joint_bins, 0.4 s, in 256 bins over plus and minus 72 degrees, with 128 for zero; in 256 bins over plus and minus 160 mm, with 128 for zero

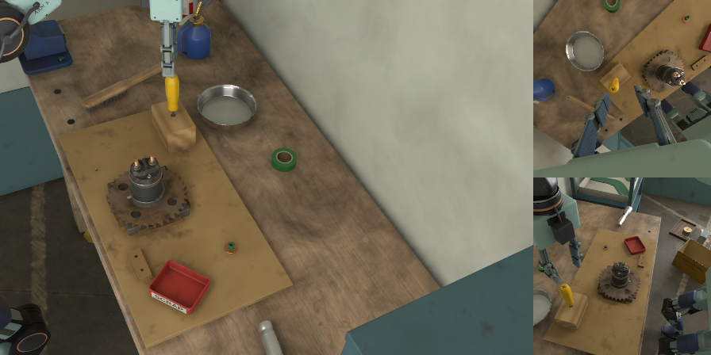R joints -24 38 -7 52 4 92 44, 584 206 275, -1 -1 -100, -43 -90 1, 56. Torso joints 356. Camera 225 -786 1125, 35 55 -76, 89 -46 8

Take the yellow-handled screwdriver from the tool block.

126 135 127 122 129 126 136 103 128
